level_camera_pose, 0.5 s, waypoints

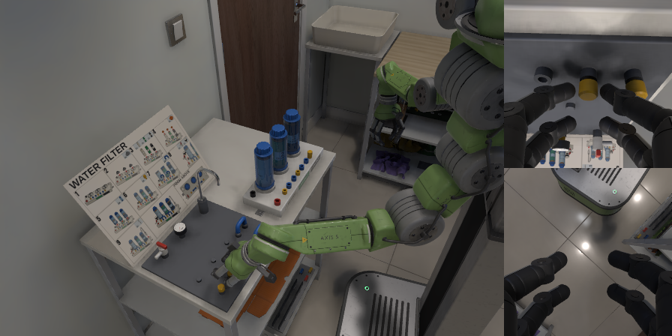R 469 916 1172, 7 97 -25, -97 0 -25, 38, tips 18 -27 147, 18 27 146, -18 27 147, -18 -27 147. L -116 866 581, -50 82 29, -50 0 -87, 22, tips 18 18 147, 18 -20 146, -18 -19 146, -18 20 147. Base. Camera 912, -4 66 75, 100 5 0
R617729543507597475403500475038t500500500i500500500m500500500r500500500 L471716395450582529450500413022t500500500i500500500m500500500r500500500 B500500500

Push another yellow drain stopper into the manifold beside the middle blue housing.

L471717395451582529450501413017t500496500i500501500m500508500r500490500
